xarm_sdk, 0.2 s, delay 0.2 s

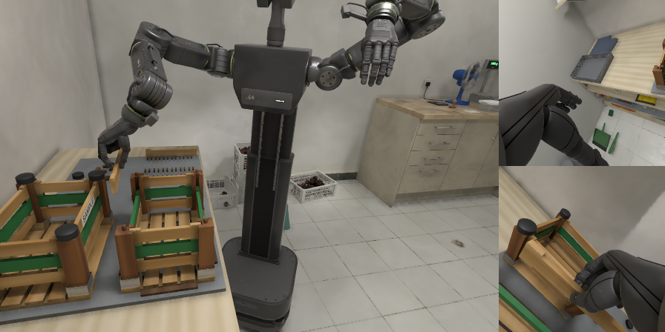R 652 -248 256, -1 0 -100, 56 -83 -1, 4, tips 13 31 104, 20 48 105, 5 48 105, -8 36 47, -19 35 43. L 491 288 499, 0 0 -100, -100 0 0, 81, tips 13 10 103, 18 -89 104, 3 -90 105, -11 -90 102, -24 -88 86. Base. Camera 1182 215 570, -88 -22 -42, -27 96 7
right.set_servo_cartesian([652.1, -247.7, 256.2, -179.7, 0.3, 34.4])
right.set_gripper_position(43)
right.move_thumb(13.1, 31.3, 104.5)
right.move_index(20.3, 48.3, 105.1)
right.move_middle(5.1, 47.8, 105.4)
right.move_ring(-8.4, 35.7, 47.3)
right.move_little(-18.5, 35.0, 43.0)
left.set_servo_cartesian([490.9, 288.4, 499.1, 179.9, 0.0, -89.9])
left.set_gripper_position(850)
left.move_thumb(12.6, 10.3, 103.3)
left.move_index(17.7, -89.0, 104.3)
left.move_middle(3.4, -89.5, 105.2)
left.move_ring(-10.6, -90.1, 102.1)
left.move_little(-23.7, -87.9, 85.7)
base.move(0.0, 0.0, 0.0)

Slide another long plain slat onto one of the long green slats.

right.set_servo_cartesian([684.9, -193.8, 222.6, -180.0, 0.0, 30.1])
right.set_gripper_position(0)
right.move_thumb(13.9, 46.9, 98.1)
right.move_index(18.9, 41.3, 102.8)
right.move_middle(4.6, 40.0, 101.8)
right.move_ring(-8.5, 34.9, 48.0)
right.move_little(-18.3, 35.0, 43.0)
left.set_servo_cartesian([491.1, 289.7, 498.7, 179.9, 0.1, -90.0])
base.move(0.2, 0.1, 0.0)
